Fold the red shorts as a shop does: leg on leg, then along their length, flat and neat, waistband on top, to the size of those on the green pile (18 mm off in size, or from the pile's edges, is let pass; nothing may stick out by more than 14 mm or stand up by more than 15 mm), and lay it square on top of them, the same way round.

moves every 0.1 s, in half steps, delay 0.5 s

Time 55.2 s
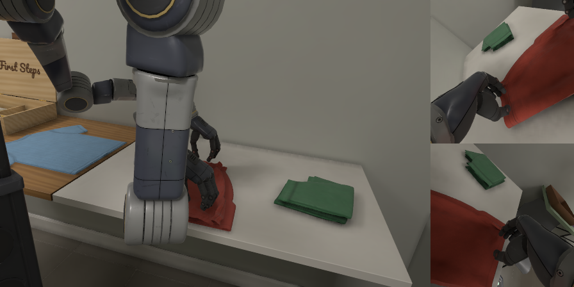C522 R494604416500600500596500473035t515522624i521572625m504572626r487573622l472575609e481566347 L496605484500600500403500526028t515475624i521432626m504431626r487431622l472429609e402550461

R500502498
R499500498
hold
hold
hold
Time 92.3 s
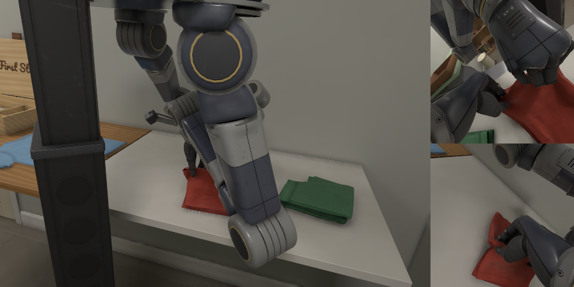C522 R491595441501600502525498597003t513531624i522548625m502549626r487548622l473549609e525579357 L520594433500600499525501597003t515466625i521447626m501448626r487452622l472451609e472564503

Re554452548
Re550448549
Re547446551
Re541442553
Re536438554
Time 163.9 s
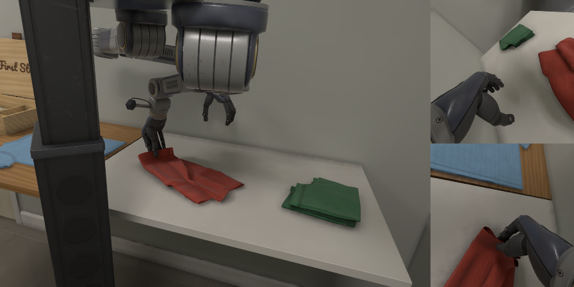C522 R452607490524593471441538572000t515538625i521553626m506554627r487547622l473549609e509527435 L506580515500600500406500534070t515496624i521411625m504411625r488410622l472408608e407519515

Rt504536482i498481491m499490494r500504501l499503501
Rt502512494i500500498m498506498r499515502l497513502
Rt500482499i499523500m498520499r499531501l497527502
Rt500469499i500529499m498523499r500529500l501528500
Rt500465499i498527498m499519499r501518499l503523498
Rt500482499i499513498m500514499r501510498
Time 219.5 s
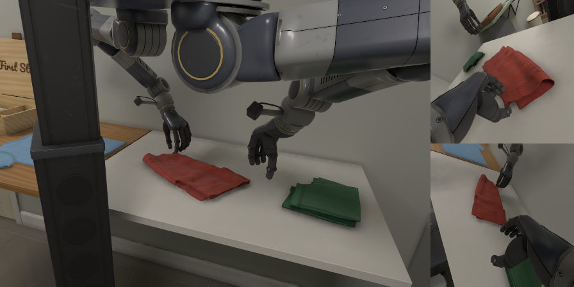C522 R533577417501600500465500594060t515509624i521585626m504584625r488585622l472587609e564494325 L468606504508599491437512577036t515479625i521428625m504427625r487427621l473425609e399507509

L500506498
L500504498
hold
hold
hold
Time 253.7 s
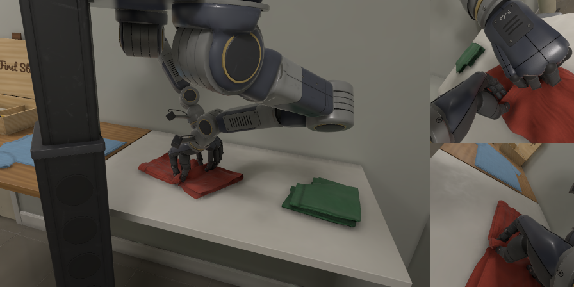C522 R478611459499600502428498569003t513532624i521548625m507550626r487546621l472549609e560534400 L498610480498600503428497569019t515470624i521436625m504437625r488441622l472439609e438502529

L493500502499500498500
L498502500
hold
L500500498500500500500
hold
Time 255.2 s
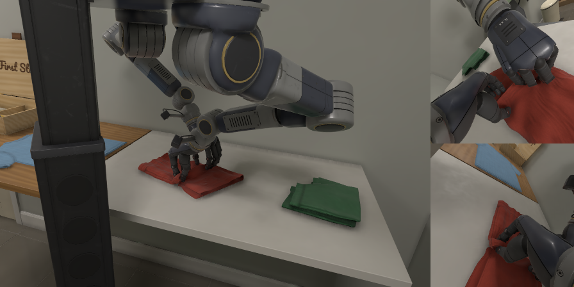C522 R478611459499600502428498569002t513532624i521548625m507550626r487546621l472549609e560534400 L496609480505600495428507569038t515480624i521427625m504427625r488426622l472425610e417515522

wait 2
Lt500495500i500504500m500505500r500505500l500504500
hold
Li500504500m500505500r500506500l500504500
Lt500496500i500504500m500505500r500506500l500505500
L501504496i500504500m500505500r500506500l500505500
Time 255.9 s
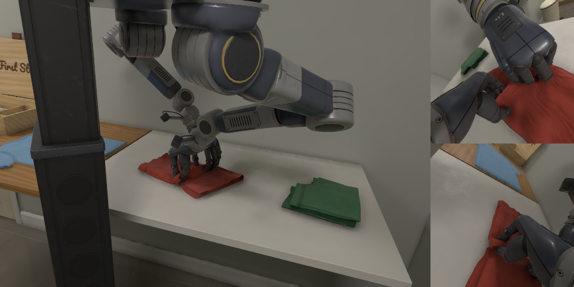C522 R478611459499600502428498569003t513532624i521548625m507550626r487546621l472549609e560534400 L496611480505600495428507569038t515480624i521427625m504427625r488426622l472425610e418516522

Lt501496500i500504500m500505500r500506500l501506500
L499502498t501495500i500504500m500506500r500506500l501506500
Li500504500m500506499r500506500l500506500
Lt501495500i500504500m500506499r500506500l500506500
Lt500494500i500505500m500506500r500506500l500506500
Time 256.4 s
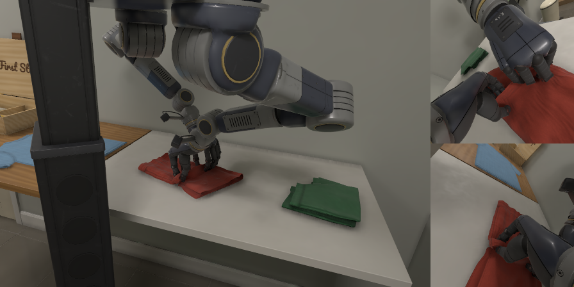C522 R478611459499600502428498569003t513532624i521548625m507550626r487546621l472549609e560534400 L496611480505600495428507569028t514475624i521432625m504433626r488434622l472431610e418516522

Lt500494500i500505500m500505500r500506499l500506500
Lt500493500i500505500m500506500r500506499l500506500
Lt500493500i500506500m500506500r500506500l500506500
Lt501492499i500506499m500506499r500505500l500506499
Lt501491499i500507499m500507499r500504500
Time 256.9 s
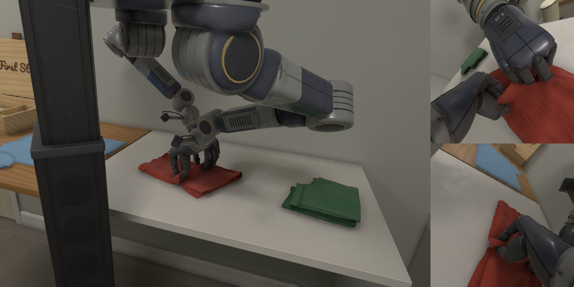C522 R478611459499600502428498569003t513532624i521548625m507550626r487546621l472549609e560534400 L496611480505600495428507569018t515472625i521437625m504440625r488443622l472440610e418516522

Lt501491499i500507499m500507499
Lt501496499m500502499
Li500508499
Lt502480494i499510497m501507497
Lt504466486i498516492m501511495
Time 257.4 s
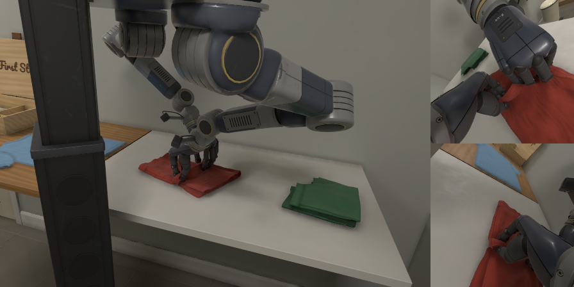C522 R478611459499600502428498569003t513532624i521548625m507550626r487546621l472549609e560534400 L496611480505600495428507569006t514466625i521444626m504446626r487451622l472450609e418516522

Lt506457478i498522489m501514493
hold
hold
L502502500t506459478
L502504499m504514493
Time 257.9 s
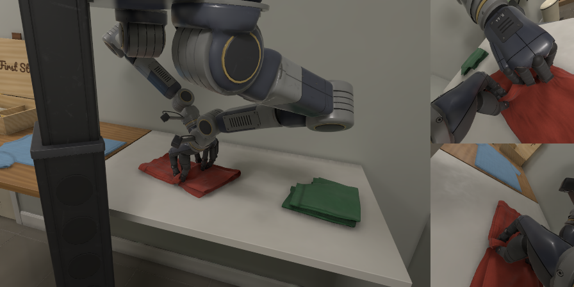C522 R478611459499600502428498569003t513532624i521548625m507550626r487546621l472549609e560534400 L496611480506600495428508569002t515464625i521446627m504447626r487452622l472451609e418516522

L502504499i499524489
L503502497
hold
L501504494t505459478
Li497523489
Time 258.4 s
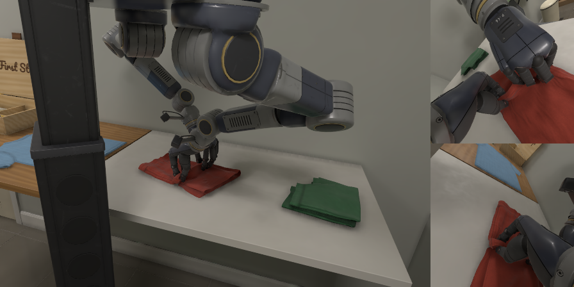C522 R478611459499600502428498569003t513532624i521548625m507550626r487546621l472549609e560534400 L496611480505600495428508569001t514462625i520445626m501448626r487452622l472451609e418516522

L501502494
hold
L503504497
L503502497
L501502496
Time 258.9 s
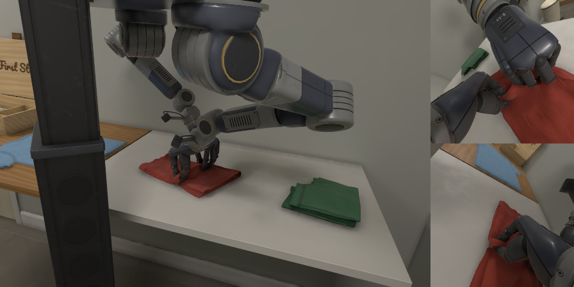C522 R478611459499600502428498569003t513532624i521548625m507550626r487546621l472549609e560534400 L497611479506600495428508569001t515463625i522446626m504447627r487453622l472451609e419516523

hold
hold
L500504498
hold
hold
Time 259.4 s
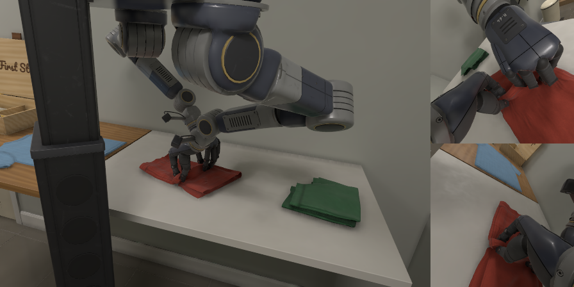C522 R478611459499600502428498569003t513532624i521548625m507550626r487546621l472549609e560534400 L497611479505600495428507569001t515463625i521446626m504447627r487453622l472451609e420516523

R499490494 L500488498501502502500
R499474494498502500500 L500472498
R499462498 L500460498501502502500
R499456498 L499456498
R499454496 L499454496502500500500e502456500
R499454498 L500454498502500500500e506450501
R500454498 L502454499e502454499
R500454498499500498500 L503454497501500502500e499462496
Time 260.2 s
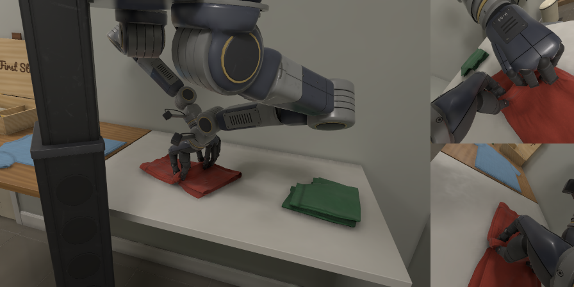C522 R478608458499600501428499570002t513532624i521548625m508551626r487546621l472549609e560533400 L497608479504600495428506570001t515463625i521446626m504447627r487453622l472451609e421513524

R501452496 L501452496503500503500
R501452496 L501452496
R503456497e509468498 L503454497501500502500
R505456497e506464499 L505456495501500502500
R507456496 L509458496503500503500e501474494
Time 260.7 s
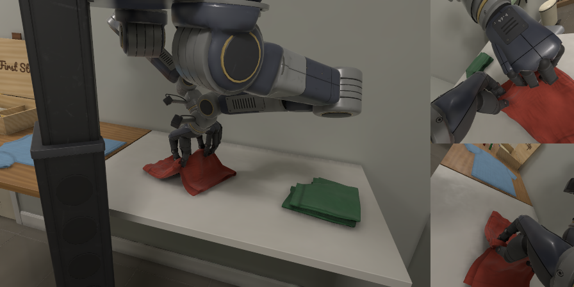C522 R478596458499600501428499570002t513532624i521548625m508551626r487546621l472549609e562526401 L497596479503600497429505570001t515463625i521446626m504447627r487453622l472451609e421501524

R507458496 L509458496e494488492
R510462494 L509462496502498500500e489498493
R512464493498498500500 L512464495502496500500e493504496
R516466494498496500500 L514466495502496500500e496508499
R520468493500494500500 L515468496500494500500e498512500
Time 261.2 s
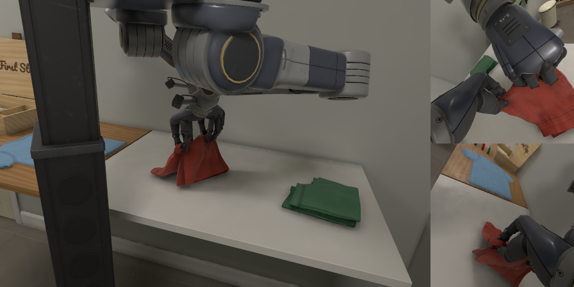C522 R479584458500600500428500570002t513532624i521548625m508551626r487546621l472549609e564517401 L498583478501600498429502570001t515463625i521446626m504447627r487453622l472451609e421490521

R523470489500492500500 L519470496500492500500e499514504
R528474488500492500500 L522474495500492500500e506512508
R531476489500490500500 L524476494500492500500e518502509
R534480488500488500500 L526478494500490500500e522500510
R539482485500488500500 L531482493500488500500e523508514
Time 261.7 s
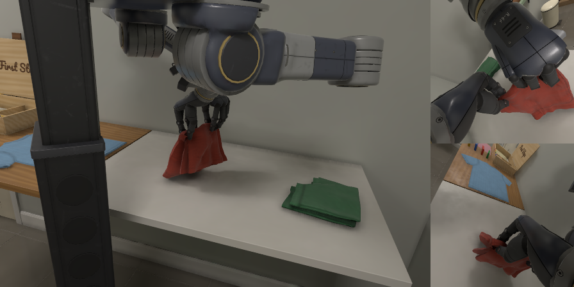C522 R482574457500600499427501569002t513532624i521548625m508551626r487546621l472549609e566511398 L501573478500600501427499569001t515463625i521446626m504447627r487453622l472451609e419489520

R539486485500490500500 L531484493500488500500e527510515
R523492489 L520490495e518508511
R507496496
hold
hold
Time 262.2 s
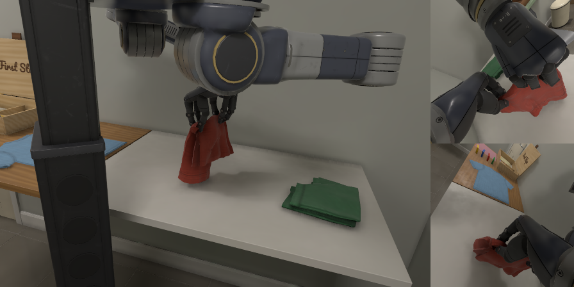C522 R490567455500600500421500562002t514532624i521548625m508551626r487546621l472549609e570509389 L508566477500600500422500563001t515463625i521446626m504447627r487453622l472451609e421491522

hold
hold
hold
hold
hold
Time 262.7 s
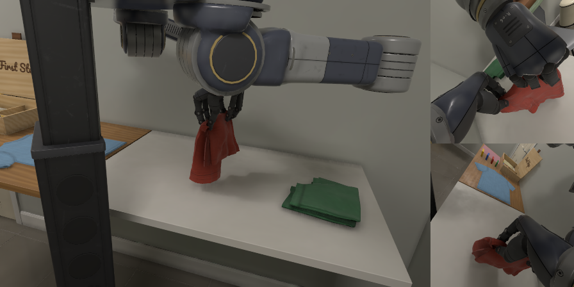C522 R496565453500600500419500558002t514532624i521548625m508551626r487546621l472549609e572510384 L512564476499600500419500558001t515463625i521446626m504447627r487453622l472451609e424492524

hold
hold
hold
hold
hold
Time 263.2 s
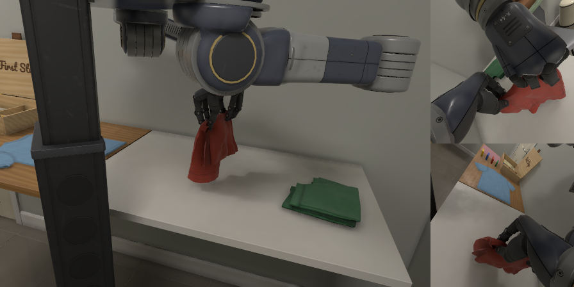C522 R496565453500600500419500558002t514532624i521548625m508551626r487546621l472549609e572510384 L512564476499600500419500558001t515463625i521446626m504447627r487453622l472451609e424492524

hold
hold
hold
hold
hold
